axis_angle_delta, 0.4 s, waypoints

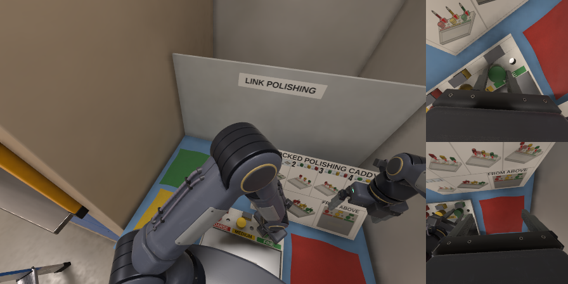R 384 -316 252, 1 0 -100, 0 -100 0, 110. L 315 -104 60, 12 -10 -99, -62 -79 0, 38. Base. Camera 47 25 787, 65 22 -73, 32 -95 0

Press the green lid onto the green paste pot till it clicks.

right position: 0.0 0.0 0.0
left position: 0.0 0.0 -0.9; rotation: 0.38 0.92 -0.06 0.3; gripper: 2.8
base: 0.0 0.0 0.0
